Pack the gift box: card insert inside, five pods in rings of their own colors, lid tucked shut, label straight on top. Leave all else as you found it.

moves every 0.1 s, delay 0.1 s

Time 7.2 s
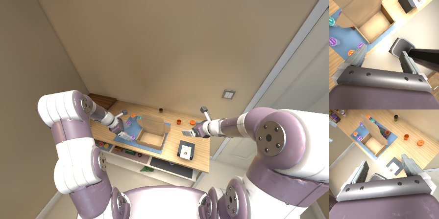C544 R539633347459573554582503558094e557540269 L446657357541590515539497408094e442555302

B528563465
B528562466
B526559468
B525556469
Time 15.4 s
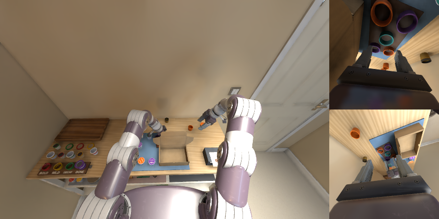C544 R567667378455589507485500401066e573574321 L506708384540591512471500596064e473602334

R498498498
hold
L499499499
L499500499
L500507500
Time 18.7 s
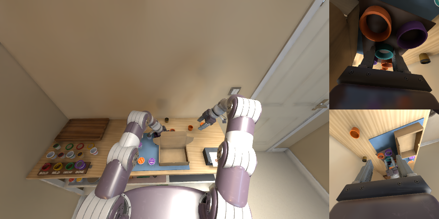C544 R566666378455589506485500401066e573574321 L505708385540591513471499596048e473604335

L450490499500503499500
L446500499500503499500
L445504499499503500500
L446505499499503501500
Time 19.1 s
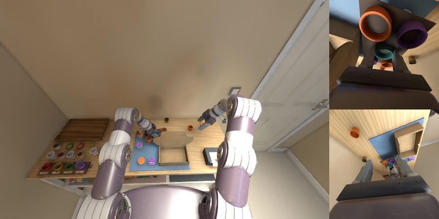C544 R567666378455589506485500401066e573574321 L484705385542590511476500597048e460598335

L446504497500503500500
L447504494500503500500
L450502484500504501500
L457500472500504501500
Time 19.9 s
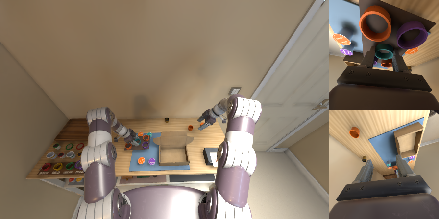C544 R567666378456589506485500401066e574574321 L450706366543590507485499599048e435594331

L520493449
Re501502501 L530494456499502500500e515483499
L541495468
L549497480
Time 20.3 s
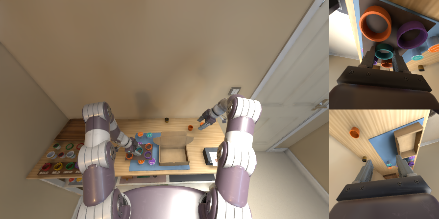C544 R567666378456589507485500401066e574574321 L459703346542590506487500599048e437584328

L554497490
L554497497
L554497500
L554498500500499500500
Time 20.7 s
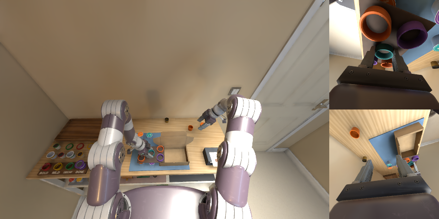C544 R567666378456589507485500401066e573574321 L480702343542591505488500599048e455582329

L555498501
L554497501
L552497501
L548498501
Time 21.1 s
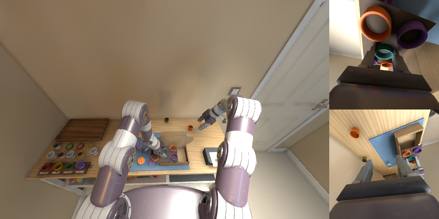C544 R567666378456589507485500401066e573574321 L506702344541591505487500599048e475582326

L537499501
L523501500501499499500
L511501500
L503500499500500499500
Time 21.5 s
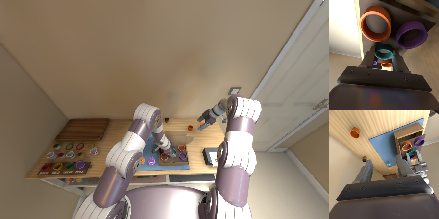C544 R566666378455589507485500401066e573574321 L520702344542591506486500599048e486583323

hold
hold
L499505504
L499513508
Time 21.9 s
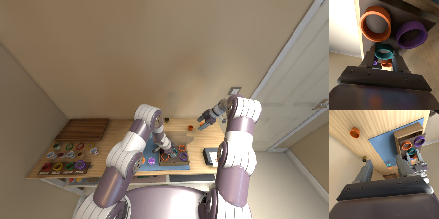C544 R567666378455589507485500401066e573574321 L521703345542591506486500599048e487584323

L499521506
L499526502
L498528500
L498528499
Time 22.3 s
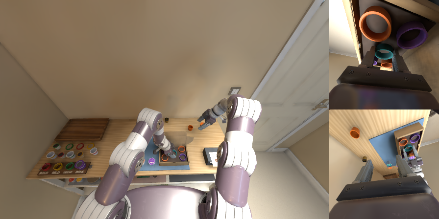C544 R566666378455589507485500401066e573574321 L521713347542591505487501599048e488593326

L499523499
L499516499
L499507499
L499501499
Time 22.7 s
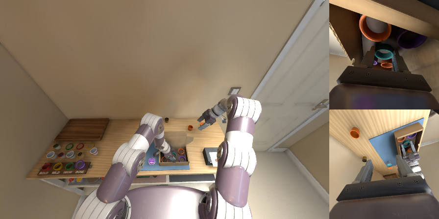C544 R566666378455589507485500401066e573574321 L520722347542591505486500599048e489603329

hold
hold
R499502493500498500500 L499499498500500500510
R500506486500495500500 L499498498
R500510477500493500500 L499490499
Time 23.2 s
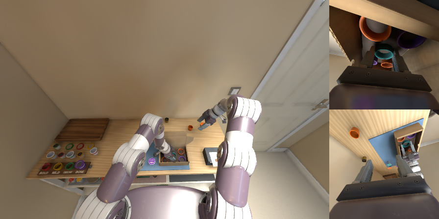C544 R567667377455589506487500401066e573574321 L521722347542591506486500599059e489603329

R498514471500491500500 L498479498
R491517473500492500500 L498467494
R484517479500494500500 L495459491500498500500
R483512488500496500500 L479465491500490500500
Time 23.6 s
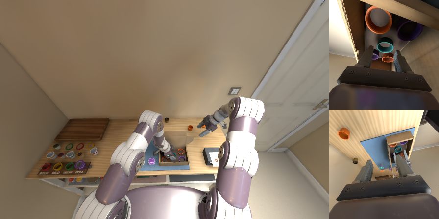C544 R565673367455589501498500400066e574573320 L520714347542591506486500599058e488595327

R486507495 L461476492500482500500
R491503498 L450485494500478500500
L446489496500476500500
Re499501501 L446491500500474500500e467490505
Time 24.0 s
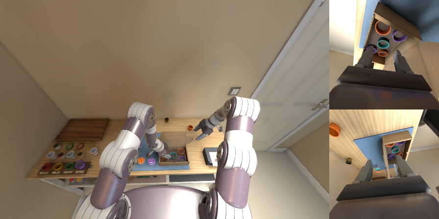C544 R560677364454589499502500400066e572573321 L506702344540590516464500593058e479582324

L446492506500473500500
L447494516500474500500
L450495525500475500500
L456496533500476501500
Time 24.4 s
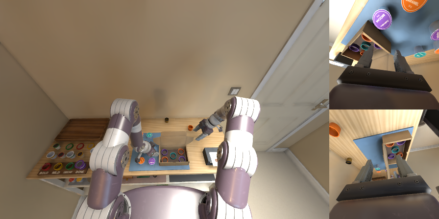C544 R560677364454589499502500400066e572573321 L483699348532590530431500573058e464578326

L462498540500478501500
L466499544500479501500
L469499545501480501500
L470499547501481501500
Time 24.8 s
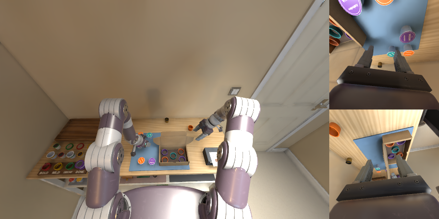C544 R560677364455589499502500400066e572573321 L467698364520590538411501546058e455578327

L470499546501482500500
L471500544501482500500
L473503540501483501500
L482509526501489501500
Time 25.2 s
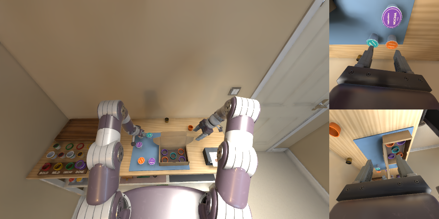C544 R560677364455589499502500400066e572573321 L454698384509590543402501520058e451583330

L492513512
L497508504501498500500
L498502501500499500500
hold
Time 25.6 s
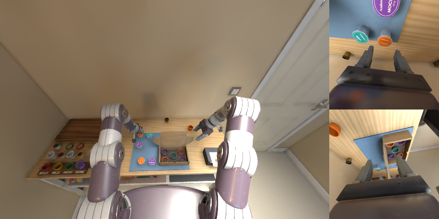C544 R560677364455589499502500400066e572573321 L449703391505590544401500510058e450590332

hold
hold
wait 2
L501500498
L501500497
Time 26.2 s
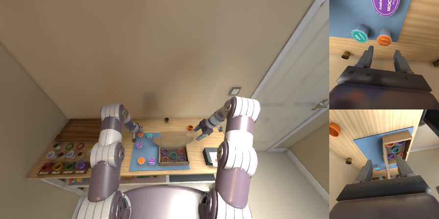C544 R560677364455589499502500400066e572573321 L449703391504590543401500510058e450590333

hold
hold
hold
L501507500501500500508
L501515503
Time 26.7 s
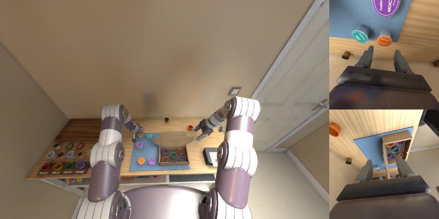C544 R560677364455589499502500400066e572573321 L449703391504590543401500510058e450590333

L501522504
L501525504
L501522502
L500515500
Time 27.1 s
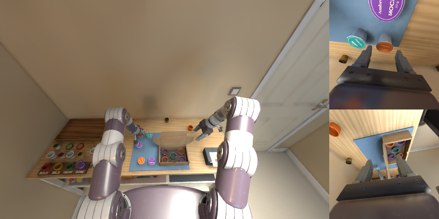C544 R560677364455589499502500400066e572573321 L450712393504590544401500510066e450599335

L500507499
L500502498
L500499498
hold
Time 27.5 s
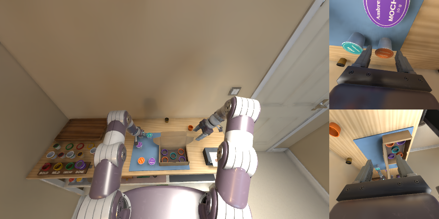C544 R560677364455589499502500400066e572573321 L450717394504590544401500510066e450603336

hold
hold
L500499498500500500497
L500499498500500500496
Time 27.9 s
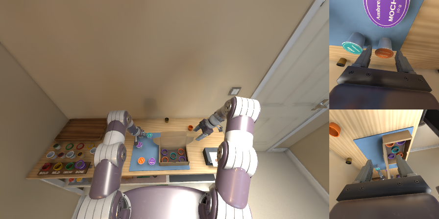C544 R560677364455589499502500400066e572573321 L450717394504590544401500510066e450603336

hold
L500500498500500500497
hold
L500499499500500500497
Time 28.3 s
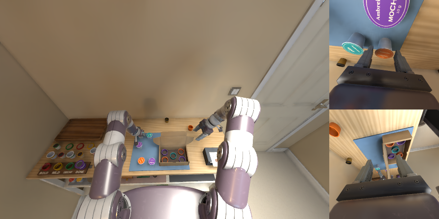C544 R560677364455589499502500400066e572573321 L450717394504590544401500510059e450603336

hold
L500499498500500500497
hold
L500499498500500500497
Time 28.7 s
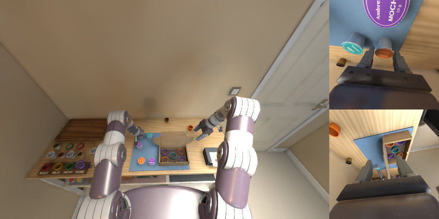C544 R560677364455589499502500400066e572573321 L450717394504590544401500510053e450603336

hold
L500499498501500500497
hold
hold
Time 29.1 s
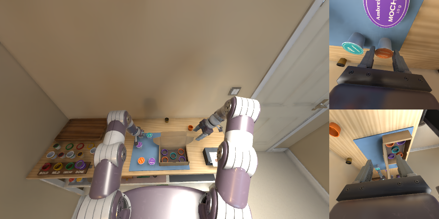C544 R560677364455589499502500400066e572573321 L450717394504590544401500510050e450603336

L500494498500500500496
L500485498500500500509
L500473498
L501460497
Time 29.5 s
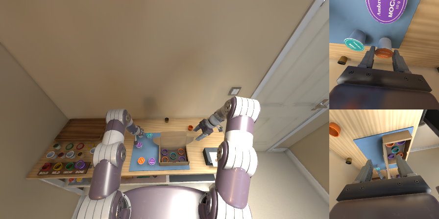C544 R560677364455589499502500400066e572573321 L450712394504590544401500510050e450601335

L504460492
L508471484
L511483478
L512487476
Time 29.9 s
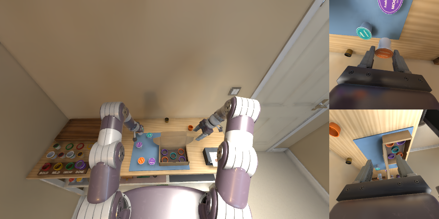C544 R560677364454589499502500400066e572573321 L452698390504590544401500510050e451586331

L516490471499499500500
Re500502501 L521496462e516485493
L524499456500500501500
L525500453
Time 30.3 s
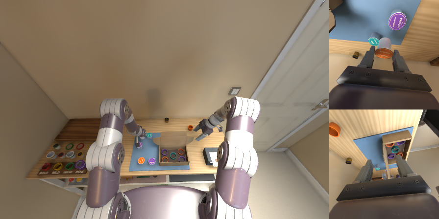C544 R560677364455589499502500400066e572573321 L460695376503590544400499509050e456578327

L526500452
L526500452499500501500
L529500454499499502500
L533500459500498502500
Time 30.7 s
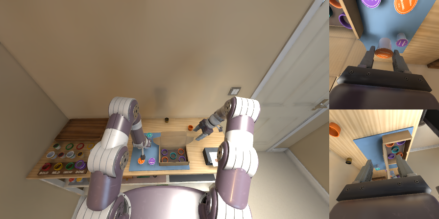C544 R560677364455589499502500400066e572573321 L471695356501590544400497509050e467574323

L536499467500498504500
L538500477500497506500
L538500486500496506500
L534500490500496506500
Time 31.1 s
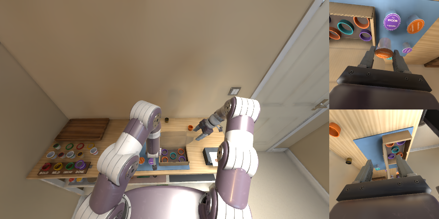C544 R560677364454589499502500400066e572573321 L487695344493589544401490504050e487574316

L531500494500497505500
L528501495500497505500
L525508496500497505500
L520520496500497503500
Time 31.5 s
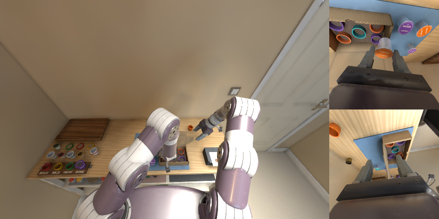C544 R560677364455589499502500400066e571573321 L501695341482588544402481499050e502576307

L513525497500498502500
L505523499
L500515499
L498506499
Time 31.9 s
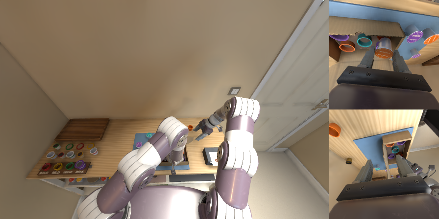C544 R560677364454589499502500400066e571573321 L506706340478588543403478497050e510586307

hold
hold
hold
hold
hold
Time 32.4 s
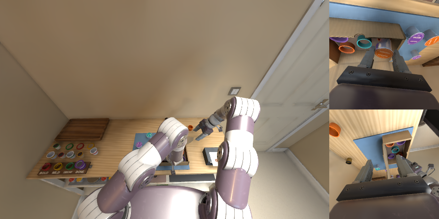C544 R560677364454589499502500400066e571573321 L506707340479588543402478497050e510588307

L498499500
hold
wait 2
L498504498
L498509498
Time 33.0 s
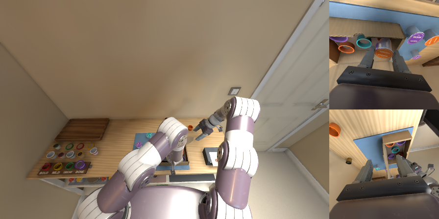C544 R560677364454589499502500400066e571573321 L506707341479588543402478497050e510588308

L498511498
L498511498
L499510499
L499509499
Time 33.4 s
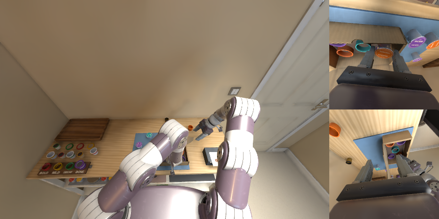C544 R560677364454589499502500400066e571573321 L505711340479588543403478497050e511592309

L499505499
hold
hold
L498500499500500500510
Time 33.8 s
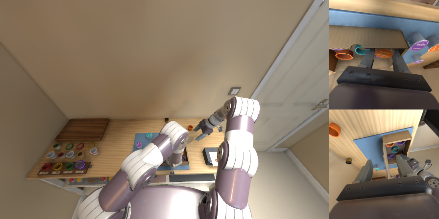C544 R560677364454589499502500400066e571573321 L505714340479588543402478497050e512595309

L498500499500500500508
L499499499
hold
L499498499
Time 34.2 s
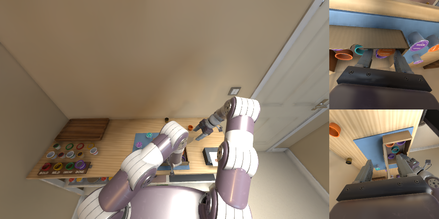C544 R560677364454589499502500400066e571573321 L505714340479588543403478497058e512595309

L500491498
L501482498
L501470499
L498463501
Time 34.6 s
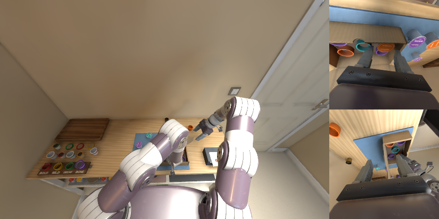C544 R560677364454589499502500400066e571573321 L506709340479588543402478497058e511591308

L484469508500500498500
L468482515500500497500
L459492519500500496500
L456497520501500495500
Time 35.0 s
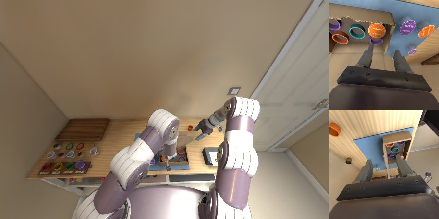C544 R560677364454589499502500400066e571573321 L497698345482589543402482497058e502579310

L455500518501500495500
L455500518501500495500
L456499518500500495500
L455499519500500496500
